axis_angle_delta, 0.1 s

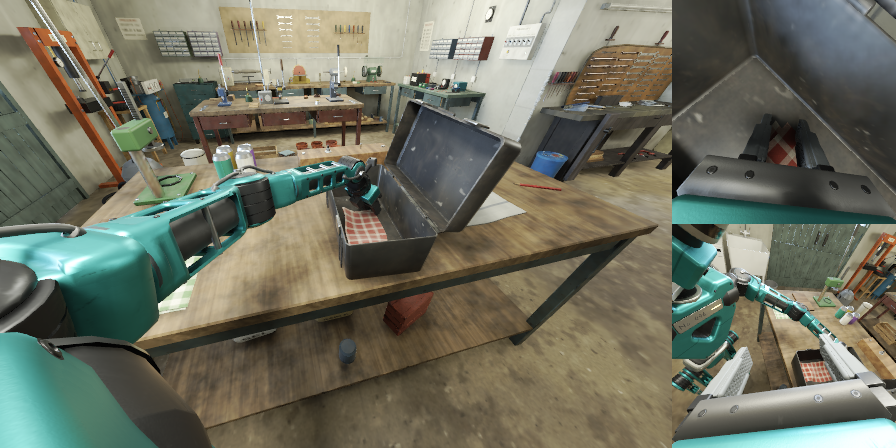R 380 -77 485, -29 83 -47, 78 49 40, 94. L 717 261 24, 54 -14 -83, -25 -97 0, 35. Camera 113 44 440, 68 40 -61, 51 -86 0

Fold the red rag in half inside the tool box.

right position: 0.1 0.0 0.0; rotation: -0.19 0.97 -0.14 0.1
left position: 0.1 0.2 -0.5; rotation: 0.02 0.17 0.98 1.8; gripper: 3.1
